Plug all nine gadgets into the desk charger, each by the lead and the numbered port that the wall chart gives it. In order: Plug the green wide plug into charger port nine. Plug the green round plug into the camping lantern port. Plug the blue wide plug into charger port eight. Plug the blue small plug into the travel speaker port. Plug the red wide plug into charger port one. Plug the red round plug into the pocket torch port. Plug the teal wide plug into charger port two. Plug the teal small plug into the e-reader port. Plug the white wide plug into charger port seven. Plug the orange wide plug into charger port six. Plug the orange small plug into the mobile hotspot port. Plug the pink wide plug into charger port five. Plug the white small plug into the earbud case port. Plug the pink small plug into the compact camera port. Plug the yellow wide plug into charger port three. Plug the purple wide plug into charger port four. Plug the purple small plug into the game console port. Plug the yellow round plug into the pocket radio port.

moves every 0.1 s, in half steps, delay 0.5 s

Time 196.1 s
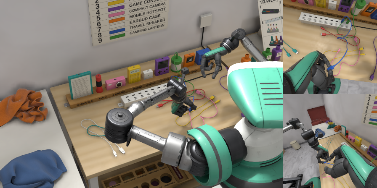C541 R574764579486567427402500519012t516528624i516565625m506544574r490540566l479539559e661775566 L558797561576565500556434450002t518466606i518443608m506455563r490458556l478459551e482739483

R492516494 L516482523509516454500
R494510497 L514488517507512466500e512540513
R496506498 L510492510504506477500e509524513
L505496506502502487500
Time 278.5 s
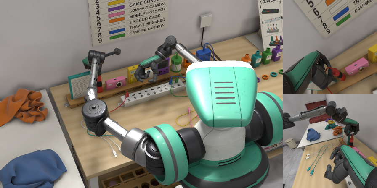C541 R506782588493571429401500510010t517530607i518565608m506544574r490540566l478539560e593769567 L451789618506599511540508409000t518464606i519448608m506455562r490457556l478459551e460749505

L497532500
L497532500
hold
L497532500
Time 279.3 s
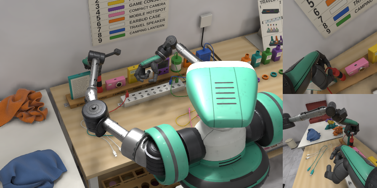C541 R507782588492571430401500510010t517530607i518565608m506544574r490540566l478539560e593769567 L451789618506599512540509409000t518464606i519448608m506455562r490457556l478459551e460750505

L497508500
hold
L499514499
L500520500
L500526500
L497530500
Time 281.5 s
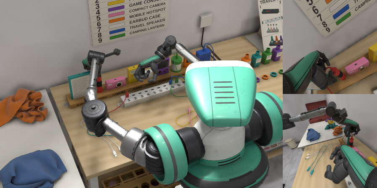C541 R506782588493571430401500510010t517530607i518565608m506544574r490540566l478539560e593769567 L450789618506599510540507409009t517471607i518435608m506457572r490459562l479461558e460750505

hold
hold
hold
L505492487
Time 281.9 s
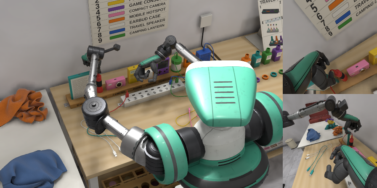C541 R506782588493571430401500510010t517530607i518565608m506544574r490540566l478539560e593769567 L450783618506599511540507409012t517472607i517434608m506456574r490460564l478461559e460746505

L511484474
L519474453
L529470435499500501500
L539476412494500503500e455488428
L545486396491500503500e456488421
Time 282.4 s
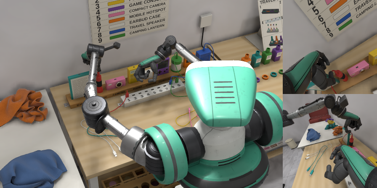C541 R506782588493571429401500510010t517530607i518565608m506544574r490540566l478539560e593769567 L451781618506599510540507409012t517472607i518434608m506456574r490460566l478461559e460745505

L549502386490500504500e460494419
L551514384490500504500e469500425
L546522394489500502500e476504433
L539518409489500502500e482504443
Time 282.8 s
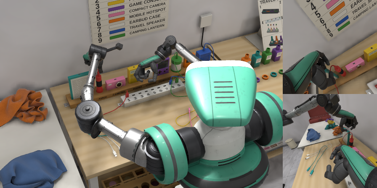C541 R506782588493570429401500510010t517530607i518565608m506544574r490540566l478539560e593769567 L454777609505599511540508409012t517472607i518434608m506456574r490460566l478461559e454745497

L528514433e491498464
L520510457493500501500e495498477
L509506478
hold
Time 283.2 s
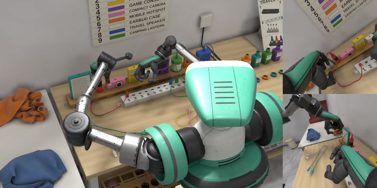C541 R506782588493570429401500510010t517530607i518565608m506544574r490540566l478539560e593770567 L463777587502600506541505409012t517472607i518434608m506456574r490460566l478461559e446743481

L500500500
hold
hold
Rt501497504i499504506
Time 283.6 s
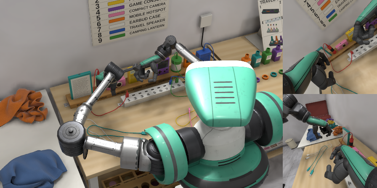C541 R506782588493571429401500510010t517530607i518565608m506544574r490540566l478539560e593769567 L469779573500600501541501409012t517472607i518434608m506456574r490460566l478461559e443743472

Rt501486514i497516515
Rt502471517i497531516
Rt501466511i499533507
Rt498474502
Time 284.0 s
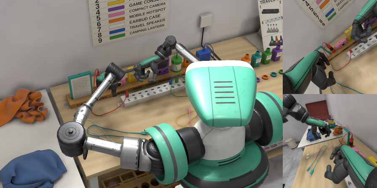C541 R506782588493571429401500510010t517530607i518565608m506544574r490540566l478539560e593769567 L470780572500600500541500409012t517472607i518434608m506456574r490460566l478461559e443743472

Rt496487498i500509498
Rt497494499i500503500
hold
hold
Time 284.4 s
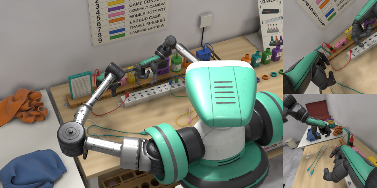C541 R506782588493571429401500510035t518514621i515584624m506544574r490540566l478539560e593769567 L470780572500600500541500409012t517472607i518434608m506456574r490460566l478461559e443743472

Lt500501501i499499502
Lt501506509i498491511
Lt501521517i497476517
Lt500530515i498468512
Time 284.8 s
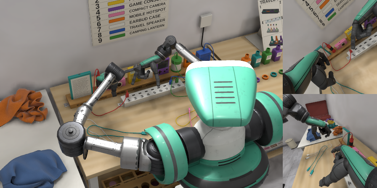C541 R506782588493571429401500510072t515488623i515606624m506544574r490540566l478539560e593769567 L470780572500600500541500409012t517472607i518434608m506456574r490460566l478461559e443743472

Lt498531506i501475504
Li501485498
Lt498510498
hold
Li500497499
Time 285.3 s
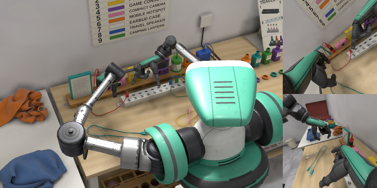C541 R506782588493571429401500510072t515487623i515605624m506544574r490540566l478539560e593769567 L470780572500600500541500409035t518486621i514415624m506456574r490460566l478461559e443743472

hold
R500500497501504499500t500511502i500490502 L501498499500502497500t500489502i500506501
R500502494504508496500t500516502i500484502 L503496497499506496500t500483502i500512501
R502506487509516492500t500515501i500485501 L504494496500510492500t500484501i500511500
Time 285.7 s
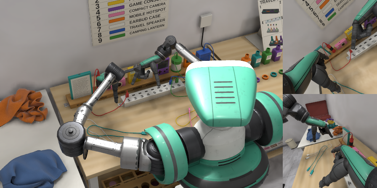C541 R506782588493571429401500510072t515487623i515605624m506544574r490540566l478539560e593769567 L470780572500600500541500409069t516511623i515398625m506456574r490460566l478461559e443743472

R502508479512526489500t500511500i500489500 L509490495501514486500t500489500i500506499
R502510470515536484500t500510500i500490500 L510488493498520480500t500489499i500507499
R500512465519544479500t500513500i500489500e562520505 L513486491498526474500t500486500i500511500
R500514462522548477500t500511500i500489500 L513484491500528473500t500487500i500512500
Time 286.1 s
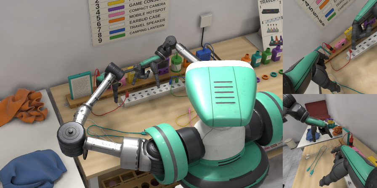C541 R506783588492571430401501512063t515494624i515599625m506544574r490540566l478539560e594770567 L470780572501600500540499408062t515506624i515402626m506456574r490460566l478461559e443743471

R500516459522550477500t500509500i500488500 L513484491500528473500t500490500i500512500
R500514459521550478500t500509500i500494500 L514484492498528472500t500492500i500512500
R500516459521548478500t500508500i500494500 L514486492498528472500t500496500
R497514459521548478500t500503499i500493499m500500499l501500499 L514484492498528472500t500497499i500505499m500500499r500500499
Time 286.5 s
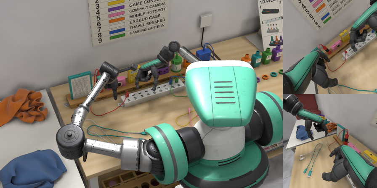C541 R506785584486578439406508532038t515510625i515582626m506544574r490540566l478539560e602775567 L472778571512599498528495404039t515489624i515414625m506456574r490460566l478461559e443744469

R497514459522550477500t500501500i500497500m500499500l501500500 L516486491497528473500t500501500i500502500m500501500r499500500
R496514460522550477500t500501500m500500501 L514484492497528473500t500501500
R496516460522550477500m500500501 L516486494498528472500t500495499i500506499m500500499r500500499
R496516457521548475500e429474495 L516486494500528473500t500499500i500502500m499500500r501500500
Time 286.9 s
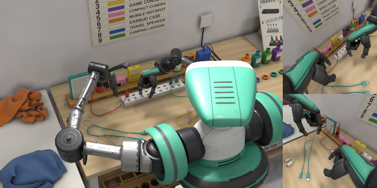C541 R506789576481589458424514564020t515522625i515571626m506544574r490540566l478539560e611776568 L476774569530595493507490401018t515476624i515429626m506456574r490460566l478461559e442745467

R495518456521548475500e425456496 L517486492500528473500t500499500i500502500
R495524453519546479500e425446493 L517484492498528472500t500494499i501507498m500500499r500500499l501500499
R496536449516542482500e428454487 L517486492498528472500t500501500i499500500m500500501r500500501l501500500
R498546448512534486500e438466484 L516488494498526474500t500496499i500504499m500499500r499500500
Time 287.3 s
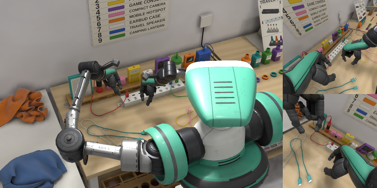C541 R506792569484596478453513587015t515525625i515567626m506543574r490540566l479539560e606774568 L479771567545588484485489402016t515475624i515432625m507457574r490460566l478461559e442747468

R499554449507526490500e448476483 L514490495498524477500t499502501i499496501m500500501r500500501
R497550456503518494500e464480485 L512490495499518482500t500497500i500502500
R500540467500510497500e475482491 L510494496499512487500t501491498i501508498m500500497r500500497l500500498
R499522479497506500500e487486495 L506496497499508493500t500501501i500498501m500500501r499500500l500500501
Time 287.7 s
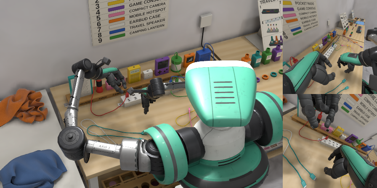C541 R505797560494600495485504599015t515526625i515567626m506543574r490540566l479539560e592767567 L483768565557577473464494407007t515470623i516439624m506457573r490460565l479461559e443750473

R502510490499502501500e496494498 Lm500500501r500500501
Ll500500501
hold
Lt500501500
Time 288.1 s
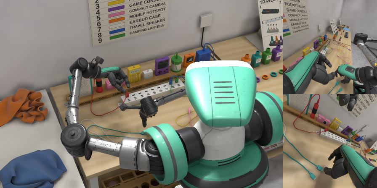C541 R505808551500600500502500600015t515526625i515567626m506543574r490540566l479539560e582761564 L486765563563568464450500413007t515470624i515438625m506457574r490460566l479461559e445753478

R500502500
R500510500e499494501
R500522500e496488501
R500530500e497490500
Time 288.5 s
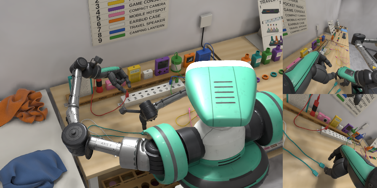C541 R505810549499600500504501600015t515526625i515567626m506543574r490540566l479539560e580759563 L487765563564567462448500415010t515471625i515436626m506457574r490460566l479461559e446753480

R499536501e499504499
R500540500e500514497
R500538500
R499528501
R500520500
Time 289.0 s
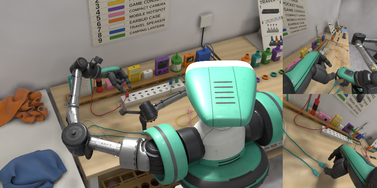C541 R505812549499600499504501600015t515526625i515567626m506543574r490540566l479539560e580758564 L487765563564567462448500414010t515472625i515436626m506457574r490460566l479461559e446753480

R501514499
R501508499
hold
Rt499500500
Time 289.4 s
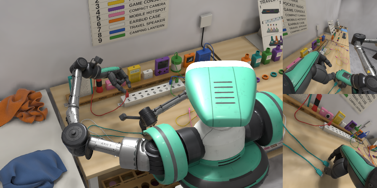C541 R505820549499600499504501600015t515526625i515567626m506543574r490540566l479539560e579760563 L487765563564567462448500414010t515472625i515436626m506457574r490460566l479461559e446753480

Ri499500499
hold
Rt500505500i500494500
R501504501i500496500
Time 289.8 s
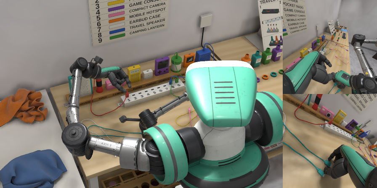C541 R505822549499600500504500600015t516526625i515567626m506543574r490540566l479539560e579761563 L487765563564567462448500414010t515472625i515436626m506457574r490460566l479461559e446753480

R501502501t500505500i501495500
Rt500505500i501494500
Rt500506500
Ri500495500
Rt500507499i501493499
Rt500505498i501495498m500500499
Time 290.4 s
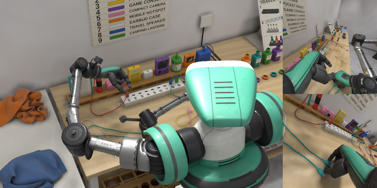C541 R505822549499600499504501600011t515529625i515566626m506543575r490540566l479539560e580761563 L487765563564567462448500414010t515472625i515436626m506457574r490460566l479461559e446753480

Rt500510497i501491497m500500497r500501498l500500498
Rt501514495i502488495r500500497l500500497
Rm500500497r500500497l501500497
R500500500t501513496i502489496m500500497r500500497l501501497 L500498500
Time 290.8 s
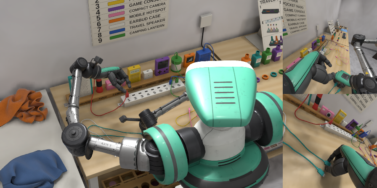C541 R505822549499600499504501600006t515532625i516561626m506543575r490540566l479539560e580761563 L487765563564567462448500414010t515472625i515436626m506457574r490460566l479461559e446753480

R501498501m500500497r500500497 L496498498
R501488501 L492498497
R500474500m500500497r500500497l500500498 L486496494
R500458500499498501500 L489494491
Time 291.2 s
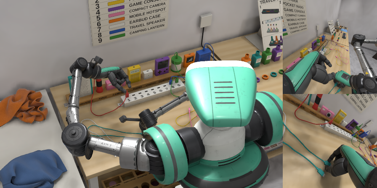C541 R505822549499600499504501600004t515533625i516559625m506544572r490540564l479539558e579761563 L487765563564567462448500414010t515472625i515436626m506457574r490460566l479461559e446753480

R503448503496498501500m500500497r500501497l500500498e508468512 L493494493
R507442507490498507500e521454519 L504492493
R511442512483498514500m500500497r500501498l500501498e541456527 L516488496
R516448520472498520500 L530484497
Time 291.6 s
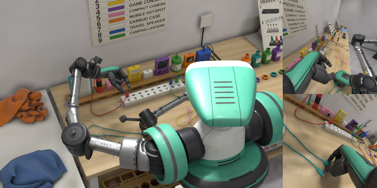C541 R505822549499600499504501600003t515533624i516559625m506544569r490540561l479540555e580761563 L486765563564567462448500414010t515472625i515436626m506457574r490460566l479461559e445753479

R520458528462496527500 L540482499e499490499
R524468532456494532500m500501499r500501499l500501499 L547484500e500490500
R526474533453492535500e617542520 L547486503
R526476533455492537500e611548508 L544492503
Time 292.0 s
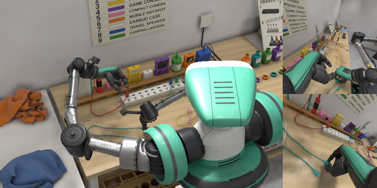C541 R505812550497600496502504600004t515533624i516559625m506544566r490541558l479540553e582755565 L484764561564567462448500414010t515472625i515436626m506457574r490460566l479461559e445753478

R526478533455494537500t502513496r499501500 L539502504
R524476535453494535500 L534510507
R523478533453494535500 L529518508
R523478533453494535500 L528524510
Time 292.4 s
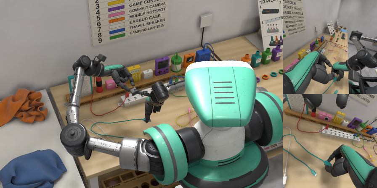C541 R508803554480594472497528596004t515533624i516559625m506544563r490541556l478541551e599755572 L491761561563567462448500415010t515472625i515436626m506457574r490460566l479461559e445751478

R523478531453492535500 L528528512
R523480531455492537500 L528530512
R522480529455494537500 L528530512
R520482528456496535500 L528528512
